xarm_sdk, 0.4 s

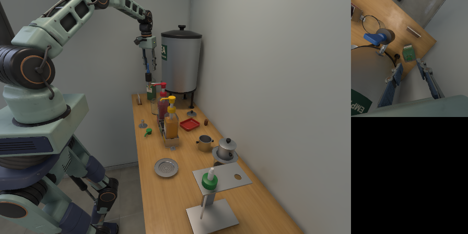R 362 602 241, 7 11 -99, -87 50 -1, 47. Base. Camera 380 -491 510, 13 85 -52, 99 -13 4
arm.set_servo_cartesian([361.8, 602.1, 240.5, -179.6, 7.3, -120.0])
arm.set_gripper_position(288)
base.move(0.0, 0.0, 0.0)

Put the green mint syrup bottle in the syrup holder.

arm.set_servo_cartesian([361.5, 602.5, 233.4, -179.7, 7.3, -120.5])
base.move(-0.1, -0.2, 0.0)
